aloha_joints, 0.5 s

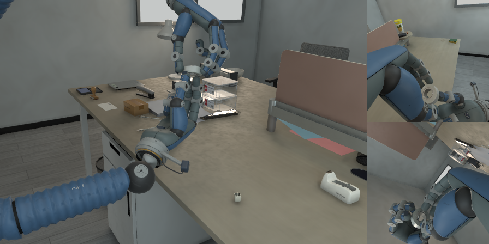R joints 53 -15 136 47 154 43 -117, 773 348 385, 7 40 91, 17 90 -41, 22, tips 27 53 196, 41 102 199, 11 100 199, -19 69 90. L joints 136 -8 -48 75 -99 77 123, 784 366 425, -7 -39 -92, -98 19 -1, 57, tips 27 -34 198, 42 -117 200, 11 -117 199, -18 -65 106. Torso joints 180. Camera 968 -557 625, -21 91 -37, 97 23 2
[2.375, -0.143, -0.846, 1.317, -1.724, 1.337, 2.145, 0.37, 0.027, -0.034, 0.198, 0.042, -0.117, 0.200, 0.011, -0.117, 0.199, -0.018, -0.065, 0.106, 0.928, -0.257, 2.379, 0.812, 2.690, 0.756, -2.037, 0.14, 0.027, 0.053, 0.196, 0.041, 0.102, 0.199, 0.011, 0.100, 0.199, -0.019, 0.069, 0.090, 0.180]

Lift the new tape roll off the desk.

[2.375, -0.145, -0.845, 1.311, -1.723, 1.338, 2.153, 0.31, 0.027, -0.036, 0.198, 0.042, -0.111, 0.200, 0.011, -0.109, 0.199, -0.018, -0.064, 0.107, 0.928, -0.257, 2.378, 0.813, 2.689, 0.756, -2.036, 0.11, 0.027, 0.055, 0.196, 0.041, 0.099, 0.199, 0.011, 0.099, 0.198, -0.019, 0.069, 0.090, 0.180]
